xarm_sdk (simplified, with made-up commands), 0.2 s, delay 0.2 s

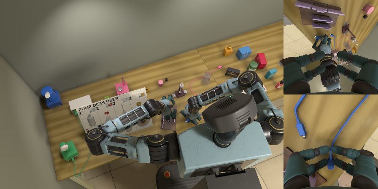R 361 -37 12, 3 -4 -100, -80 -60 0, 3, tips 19 -9 109, 19 9 109, -19 14 112, -19 -14 111. L 368 87 201, 26 -59 -76, 95 0 32, 24, tips 19 20 109, 19 -20 109, -19 -20 109, -19 20 109. Base. Camera -180 310 1472, 46 -4 -89, -16 -99 -3
right.set_servo_cartesian([361.1, -36.6, 12.4, 179.9, -2.6, -52.8])
right.set_gripper_position(20)
right.move_thumb(18.6, -9.4, 109.1)
right.move_index(18.6, 9.5, 109.1)
right.move_middle(-18.6, 14.2, 111.6)
right.move_ring(-18.6, -14.4, 111.3)
left.set_servo_cartesian([368.4, 87.1, 201.2, 157.0, 34.0, 76.6])
left.set_gripper_position(182)
left.move_thumb(18.6, 20.4, 109.1)
left.move_index(18.6, -19.7, 109.3)
left.move_middle(-18.6, -19.9, 109.2)
left.move_ring(-18.6, 19.9, 109.2)
base.move(0.0, 0.0, 0.0)

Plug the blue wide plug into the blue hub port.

right.set_servo_cartesian([360.9, -36.1, 38.1, 179.8, -2.6, -52.8])
right.set_gripper_position(25)
right.move_thumb(18.6, -9.7, 109.1)
right.move_index(18.6, 9.9, 109.1)
right.move_middle(-18.6, 4.8, 106.8)
right.move_ring(-18.6, -4.4, 106.7)
left.move_thumb(18.6, 20.3, 109.2)
left.move_index(18.6, -19.6, 109.4)
left.move_middle(-18.6, -19.6, 108.6)
left.move_ring(-18.6, 20.2, 109.3)
